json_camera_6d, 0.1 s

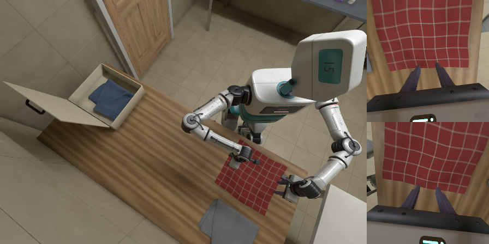R 297 242 1034, 1 35 94, -52 80 -30, 52. L 556 388 969, -1 34 94, 50 -81 30, 51. Base. Camera 1119, -1 -33 -94
{"right": {"position": [0.297, 0.242, 1.034], "rotation": [0.857, 0.482, -0.185, -0.516, 0.804, -0.296], "gripper": 0.052}, "left": {"position": [0.556, 0.388, 0.969], "rotation": [-0.868, -0.469, 0.164, 0.497, -0.813, 0.303], "gripper": 0.051}, "base": [0.000, 0.000, 0.000]}

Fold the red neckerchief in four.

{"right": {"position": [0.301, 0.244, 1.055], "rotation": [0.838, 0.510, -0.195, -0.546, 0.793, -0.272], "gripper": 0.052}, "left": {"position": [0.561, 0.402, 0.993], "rotation": [-0.839, -0.510, 0.189, 0.544, -0.792, 0.276], "gripper": 0.051}, "base": [0.000, 0.000, 0.000]}
